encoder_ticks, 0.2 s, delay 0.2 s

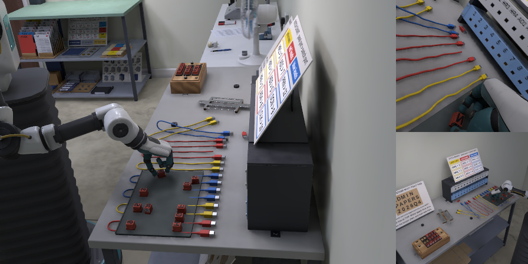R joints 5 40 96 42 -62 -4, 473 -430 868, 0 0 -100, 99 12 0, 13, tips 15 27 124, 15 67 125, 7 43 74, -10 40 66, -21 39 59. Torso joints 403. Base. Camera 361 -1484 1570, 19 86 -48, 96 -25 -7
2104,2500,3139,2526,1347,2007,13,15,27,124,15,67,125,7,43,74,-10,40,66,-21,39,59,403,0,0,2048

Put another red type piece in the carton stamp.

2104,2500,3139,2526,1347,2007,5,15,31,124,16,59,125,7,43,74,-10,41,65,-21,39,59,403,0,0,2048
